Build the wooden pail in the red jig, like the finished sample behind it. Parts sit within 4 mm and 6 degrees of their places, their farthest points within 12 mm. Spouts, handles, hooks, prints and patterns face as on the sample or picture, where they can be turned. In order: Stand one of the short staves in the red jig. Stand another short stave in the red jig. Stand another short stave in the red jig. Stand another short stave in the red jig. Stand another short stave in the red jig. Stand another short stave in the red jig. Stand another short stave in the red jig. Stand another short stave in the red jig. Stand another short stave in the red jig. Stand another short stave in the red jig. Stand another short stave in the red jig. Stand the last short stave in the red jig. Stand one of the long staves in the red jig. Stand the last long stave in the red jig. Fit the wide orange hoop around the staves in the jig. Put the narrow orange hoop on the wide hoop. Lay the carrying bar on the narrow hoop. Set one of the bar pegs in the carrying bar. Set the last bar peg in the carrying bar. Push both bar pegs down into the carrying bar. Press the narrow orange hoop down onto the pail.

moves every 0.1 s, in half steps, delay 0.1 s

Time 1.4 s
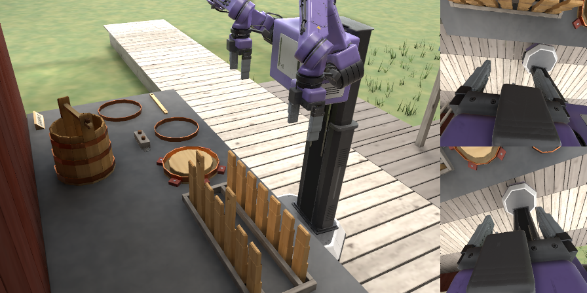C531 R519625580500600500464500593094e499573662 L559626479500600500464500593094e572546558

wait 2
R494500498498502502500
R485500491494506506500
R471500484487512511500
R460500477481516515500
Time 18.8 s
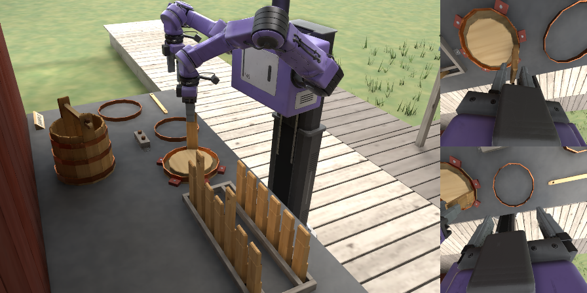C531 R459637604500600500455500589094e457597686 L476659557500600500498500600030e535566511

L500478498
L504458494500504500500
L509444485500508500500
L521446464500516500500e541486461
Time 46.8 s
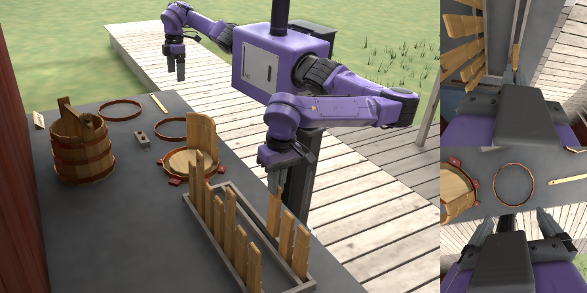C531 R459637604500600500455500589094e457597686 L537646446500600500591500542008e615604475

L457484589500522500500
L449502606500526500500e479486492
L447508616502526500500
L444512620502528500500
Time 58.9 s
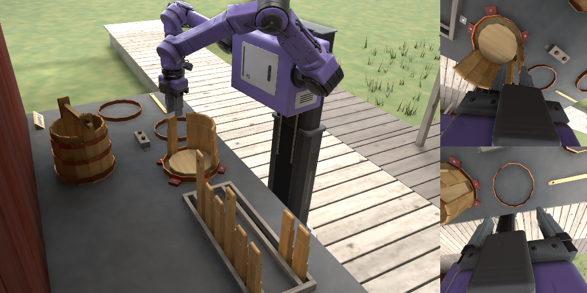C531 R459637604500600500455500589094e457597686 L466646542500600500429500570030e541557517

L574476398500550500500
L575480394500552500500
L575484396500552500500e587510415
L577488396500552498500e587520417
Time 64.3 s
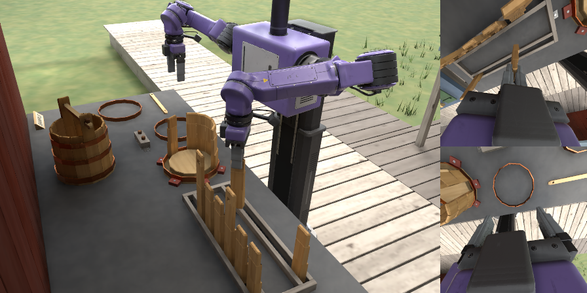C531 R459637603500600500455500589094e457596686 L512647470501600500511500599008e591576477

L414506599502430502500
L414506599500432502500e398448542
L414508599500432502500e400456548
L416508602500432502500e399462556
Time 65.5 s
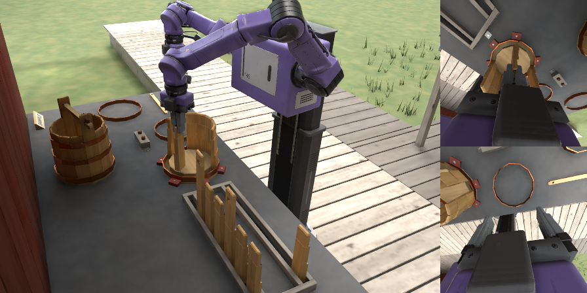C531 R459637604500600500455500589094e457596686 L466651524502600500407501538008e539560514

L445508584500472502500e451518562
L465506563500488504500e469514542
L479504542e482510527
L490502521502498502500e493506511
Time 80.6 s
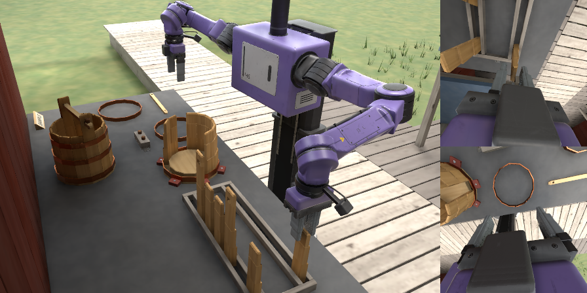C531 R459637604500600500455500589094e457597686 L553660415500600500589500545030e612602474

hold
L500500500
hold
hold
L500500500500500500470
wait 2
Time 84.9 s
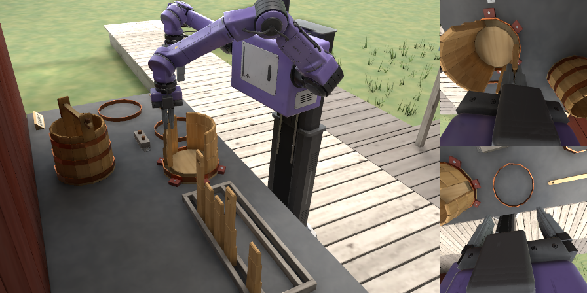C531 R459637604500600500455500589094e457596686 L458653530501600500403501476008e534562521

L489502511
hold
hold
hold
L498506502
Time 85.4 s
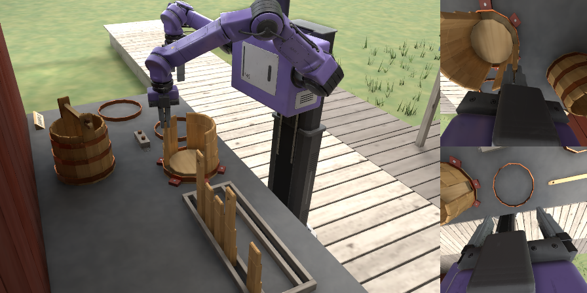C531 R459637604500600500455500589094e457597686 L457653531500600500403500476008e533563522

L498512504
L500522504
L500526502
L500528500
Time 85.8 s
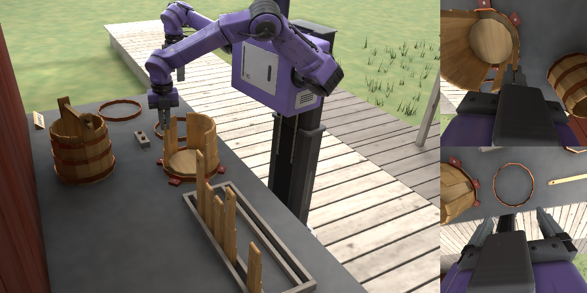C531 R459637604500600500455500589094e457597686 L457657532500600500403500476008e532564522

L500522500
L500514500
hold
hold
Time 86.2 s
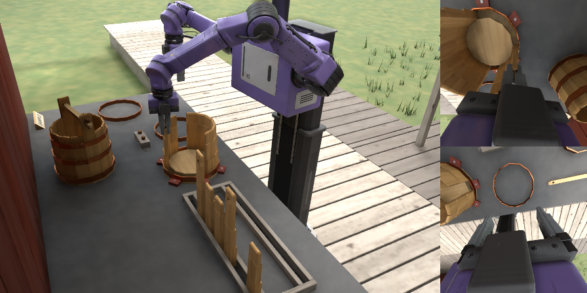C531 R459637604500600500455500589094e457597686 L457659532500600500403500476008e531565522

hold
L502500500500500500522
hold
hold
hold
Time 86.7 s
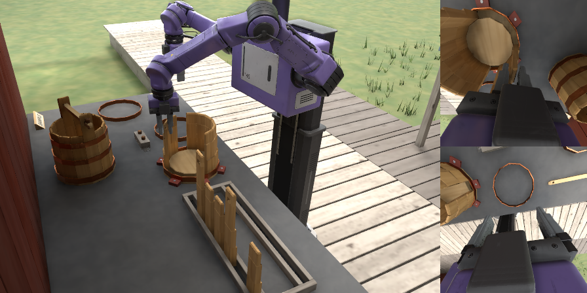C531 R459637604500600500455500589094e457597686 L457659532500600500403500476030e531565522

L500494500
L500484500
L500464498
L502438494500498500500e520480496
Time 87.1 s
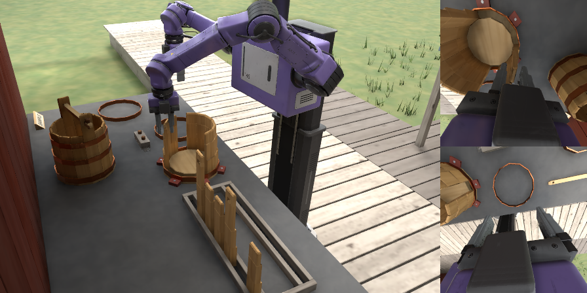C531 R459637604500600500455500589094e457597686 L457657532500600500403500476030e532564522

L507416485e531472490
L514404473500496500500e539466487
L526410452500494500500e548466480
L538424429500492500500e553468470
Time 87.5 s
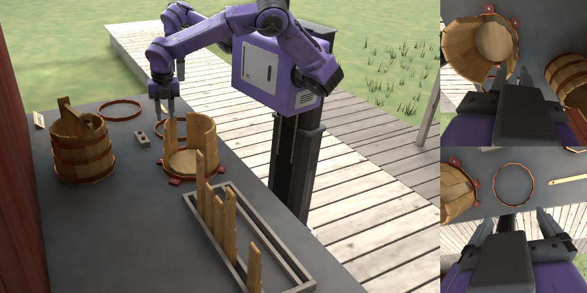C531 R459637604500600500455500589094e457596686 L460639526500600500404500473030e538558520

L547448407500492500500e555474460
L555466394500492498500e556480452
L557484388500492498500e554488450
L559492386500492498500e554494450
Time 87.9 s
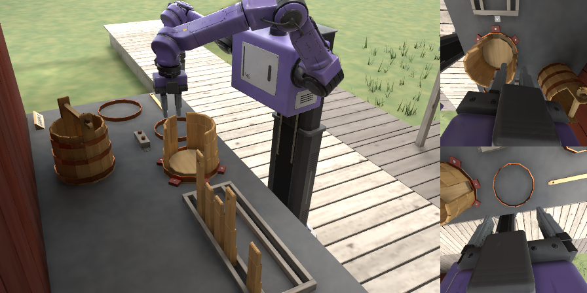C531 R459637604500600500455500589094e457596686 L470633507500600501405500468030e549554512

L559498386500490500500e552500452
L559500386498492500500e550502454
L559502386498492500500e548506456
L559502384498492498500e546510457
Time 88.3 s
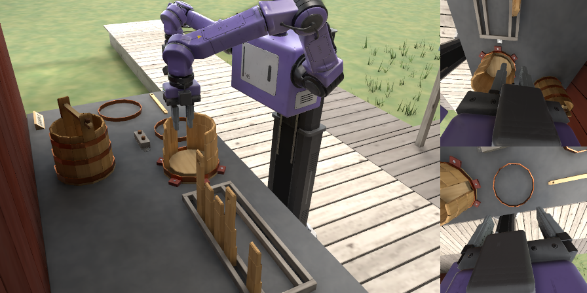C531 R459637604500600500455500589094e457597686 L479633489500600500407500464030e558554503

L559502384500492498500e542514457
L559506386500492498500e539516459
L557516392500492500500e533518461
L552530402498492500500e527522462
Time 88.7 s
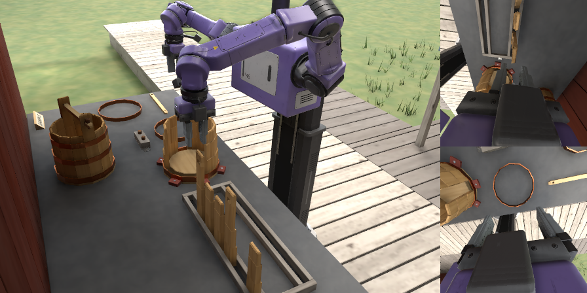C531 R459637604500600500455500589094e457597686 L490634468500600501409500459030e566557495

L543548419498492500500e517526465
L531570440e505530468
L519582461500496500500e496530472
L510584479500498500500e490528477
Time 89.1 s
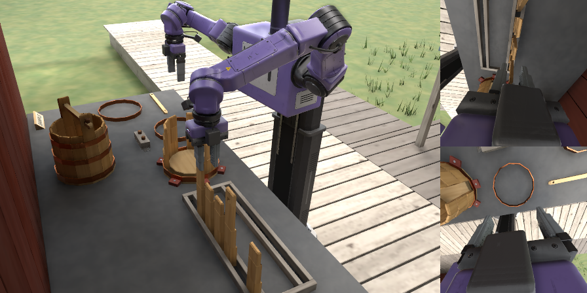C531 R459637604500600500455500589094e457597686 L496645456500600500410500456030e567562489

L505576490e487524483
L504564498e487520487
L502550500e489516491
L500538502e491514493
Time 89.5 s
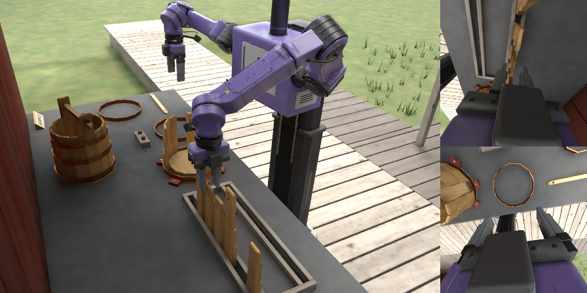C531 R459637604500600500455500589094e457596686 L497658454500600501411501455030e565566486

L500526500e494510496
Le498504498
L500504500
hold
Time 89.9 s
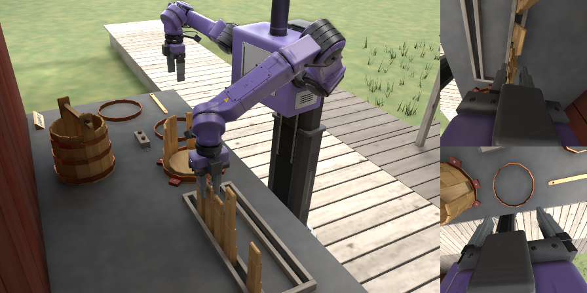C531 R459637604500600500455500589094e457597686 L497661454500600500411500455030e564568486

hold
L500500500500500500470
hold
hold
hold
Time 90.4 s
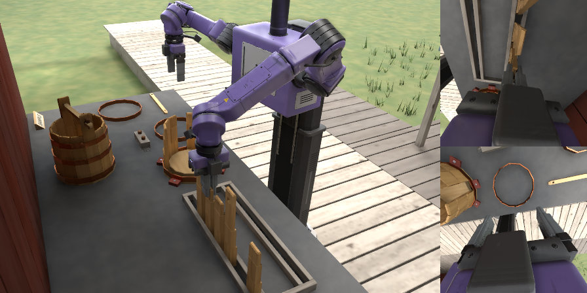C531 R459637604500600500455500589094e457597686 L497661454500600500411500455008e564568486

L500494500
L500482500
L500460500
L500436500
L490422501500508500500e513480511
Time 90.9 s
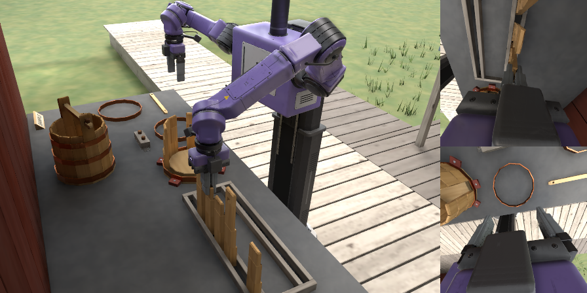C531 R459637603500600500455500589094e457597686 L497657454500600500411500455008e566565487

L478424502500524500500e502492506
L458444503500546500500e484508499
L438468503500568500500e462526493
L425488512500582500500e449534490
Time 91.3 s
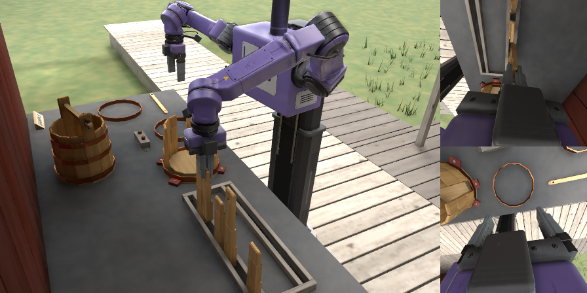C531 R459637604500600500455500589094e457597686 L492645455500600500404500473008e564566488

L422498524500590500500e448536494
L432502543500592500500e458528499
L447502560500594502500e472520500
L460504573500594502500e484510501
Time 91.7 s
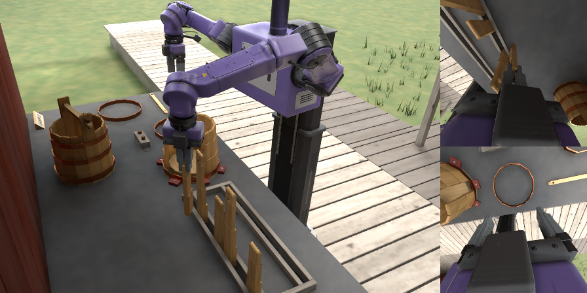C531 R459637603500600500455500589094e457597686 L477644461501600500406501535008e555571487

L468508580502594500500e490508501
L473510582502594500500e488508499
L475512584502594500500e488510499
L477512584500594500500e488512499
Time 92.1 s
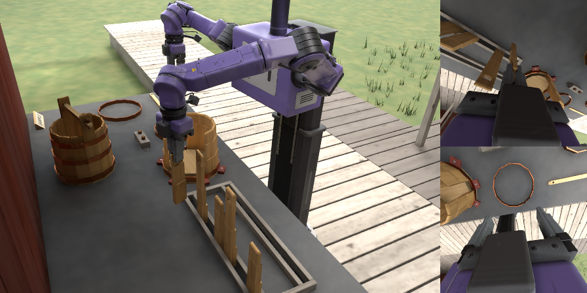C531 R459637604500600500455500589094e457596686 L473646474501600500437500577008e553573487

L477512584500592500500e484514501
L479512585500592500500e480516500
L479512585502594500500
L479512585502594500500
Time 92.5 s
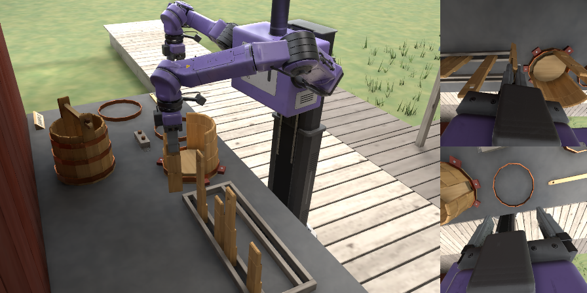C531 R459637604500600500455500589094e457596686 L469648490501600500490500599008e550575487

L477512584500594500500
L477512586500592500500e467522509
L477512588500592500500e465526509
L479512587502582500500e465526511
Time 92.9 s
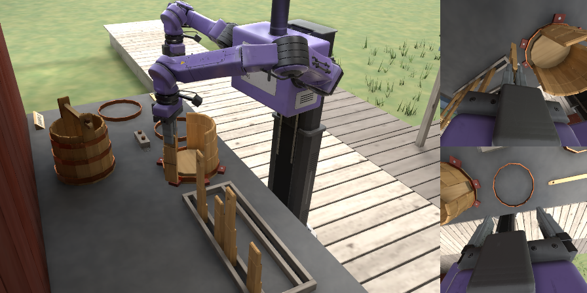C531 R459637604500600500455500589094e457596686 L465650505501600500547500588008e544579489

L483514585502564500500e467516517
L490512575500540500500e472510518
L495508558500520500500e481502517
L499506536
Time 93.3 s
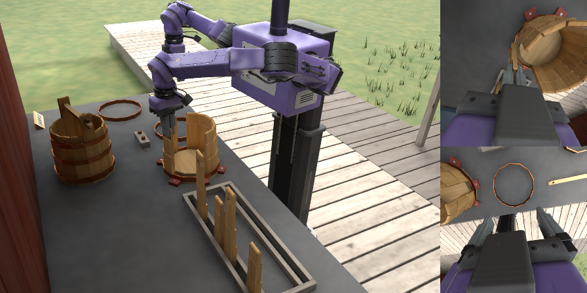C531 R459637604500600500455500589094e457596686 L462652520501600499576500565008e538581492

hold
hold
hold
hold
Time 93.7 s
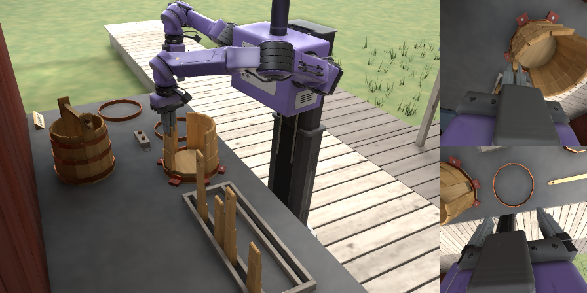C531 R459637603500600500455500589094e457596686 L462653523501600500577499564008e538581493

hold
L500504504500498502500
L498512506
L498520504
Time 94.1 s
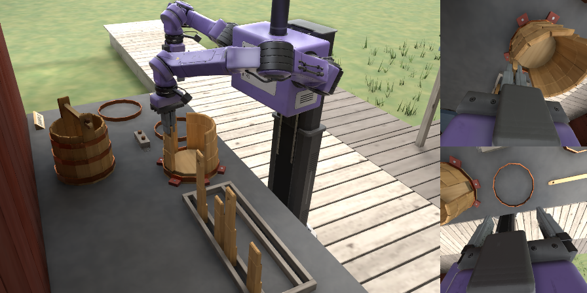C531 R459637604500600500455500589094e457596686 L461654524500600500577500564008e538581493

L500526502
L500526500
L500522500
L500514500
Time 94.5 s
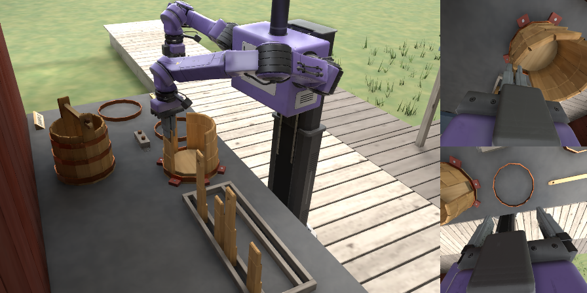C531 R459637604500600500455500589094e457596686 L461658524500600500577500564008e537583493

hold
hold
hold
L502500500500500500522
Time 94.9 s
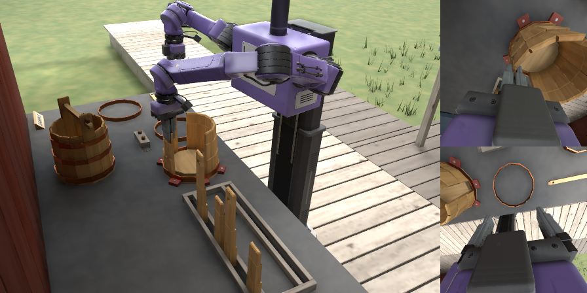C531 R459637604500600500455500589094e457596686 L461659524500600500577500564011e537583493

hold
L500500500
hold
L500498500
L500488500
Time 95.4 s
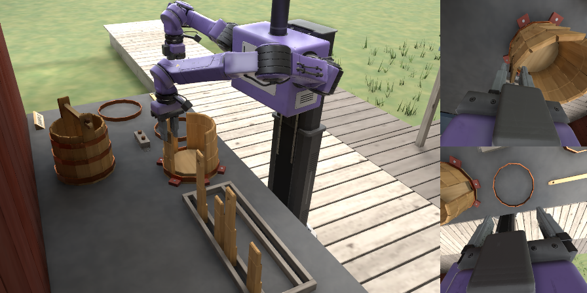C531 R459637604500600500455500589094e457596686 L461659524500600500577500564030e537583493

L502474500
L502448494e514482499
L507424485e524472496
L519406463500502500500e539466487
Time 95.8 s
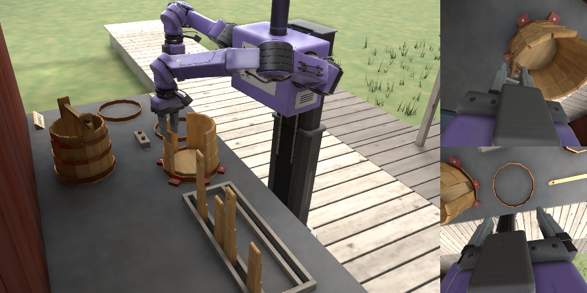C531 R459637604500600500455500589094e457597686 L462651523500600500577500564030e539580493

L531404440500504500500e554466478
L543418417500506500500e565478465
L552438400500506500500
L557460388500508500500
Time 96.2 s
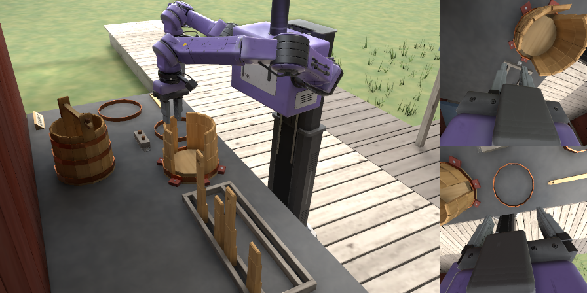C531 R459637604500600500455500589094e457597686 L468636510499600500579501562030e550575487

L560478382500506498500
L562490381500506498500e572520458
L562498381500506498500e569526459
L562500381500506498500e567528463
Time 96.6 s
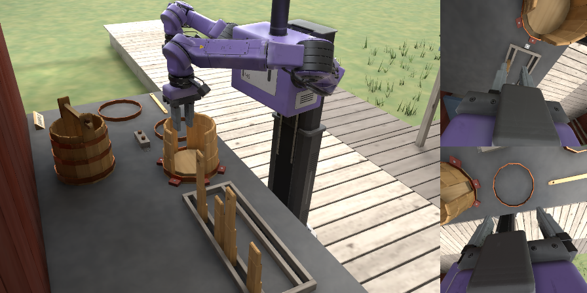C531 R459637604500600500455500589094e457597686 L481633486499600500581500558030e563578479

L562502381498506498500e561526471
L562502381498506500500e558526475
L562502381498506500500e552526480
L562500383500506500500e546528482
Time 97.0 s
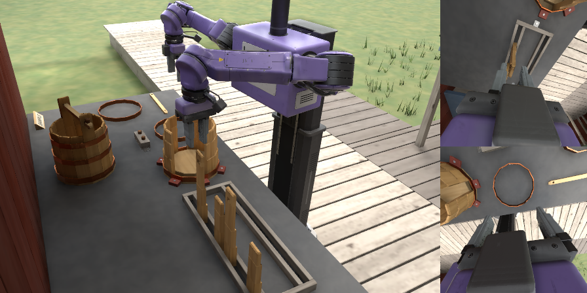C531 R459637604500600500455500589094e457596686 L492633464499600500584500555030e574583474

L562500381500506498500
L560500380500506498500
L560500380498506500500
L560500382498506500500
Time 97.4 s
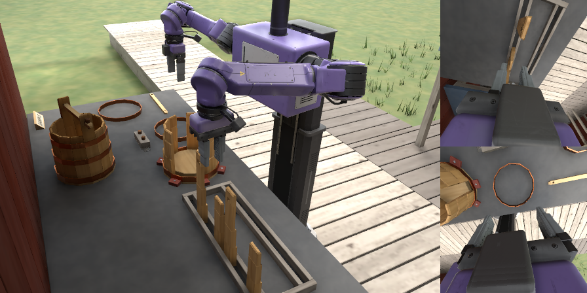C531 R459637603500600500455500589094e457597686 L501633445500600501585500552030e580587472

L562500383498506500500
L562502383e495522492
L560508382498506500500
L559518384498506500500
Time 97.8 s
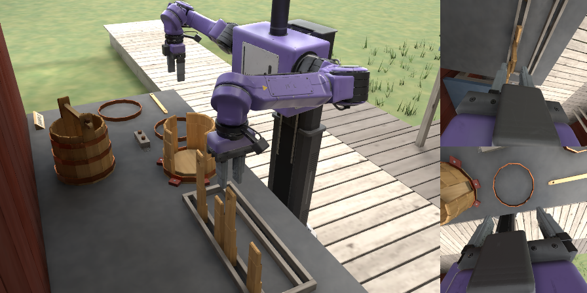C531 R459637604500600500455500589094e457597686 L512633423500600501587500549030e580591471

L557532388498506500500
L550554402498506500500
L539576419
L524588446
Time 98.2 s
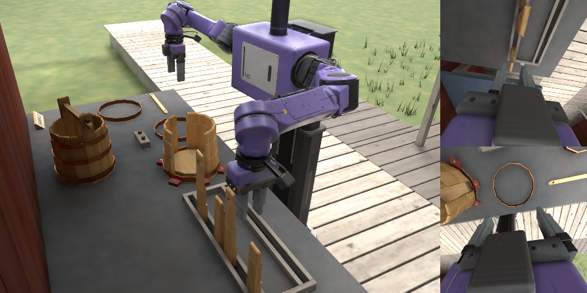C531 R459637604500600500455500589094e457597686 L522642405500600501589500546030e574596470

L513586469498502500500
L505574486
L500560496
L498548500
